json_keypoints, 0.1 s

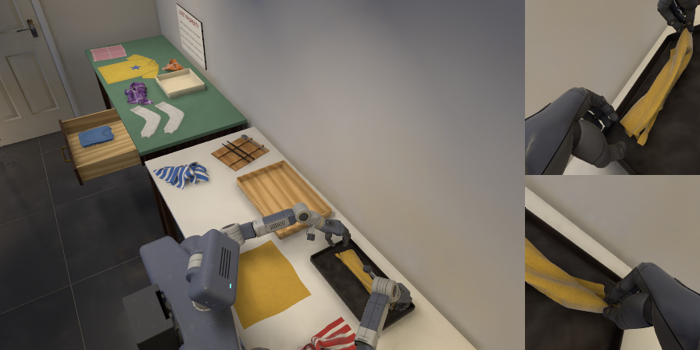R 702 -129 857, 0 0 -100, 100 1 0, 0, tips 14 40 125, 22 51 126, 4 50 126, -13 47 122, -27 49 109. L 688 177 880, 25 -17 -95, -79 53 -30, 32, tips 15 -23 124, 21 -71 125, 4 -70 125, -13 -71 122, -28 -72 109. Base. Camera -98 -537 2159, 37 65 -66, 87 -49 0
{"right": {"points": [702.2, -129.9, 976.7, 692.0, -129.6, 856.7, 712.0, -129.4, 856.7], "thumb": [14.0, 39.9, 124.8], "index": [22.0, 51.3, 126.0], "middle": [3.7, 50.0, 125.7], "ring": [-12.8, 47.0, 121.7], "little": [-27.3, 48.6, 109.3]}, "left": {"points": [657.7, 197.1, 994.0, 667.2, 190.9, 871.6, 708.7, 163.1, 887.5], "thumb": [15.1, -23.3, 124.2], "index": [20.9, -71.2, 125.3], "middle": [4.1, -70.3, 124.9], "ring": [-12.7, -70.5, 121.6], "little": [-27.7, -72.0, 109.1]}, "base": [0.0, 0.0, 0.000]}

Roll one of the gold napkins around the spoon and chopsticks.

{"right": {"points": [702.2, -130.2, 976.7, 692.0, -129.7, 856.8, 712.0, -129.5, 856.7], "thumb": [19.7, 76.2, 105.6], "index": [18.7, 29.4, 115.3], "middle": [4.9, 39.6, 120.2], "ring": [-12.7, 47.7, 121.7], "little": [-27.1, 49.4, 109.3]}, "left": {"points": [662.9, 175.2, 994.1, 669.8, 171.4, 872.5, 706.2, 153.8, 882.3], "thumb": [16.1, -34.3, 122.2], "index": [20.9, -65.2, 124.3], "middle": [4.1, -67.3, 124.9], "ring": [-12.7, -70.4, 121.7], "little": [-27.6, -71.8, 109.1]}}
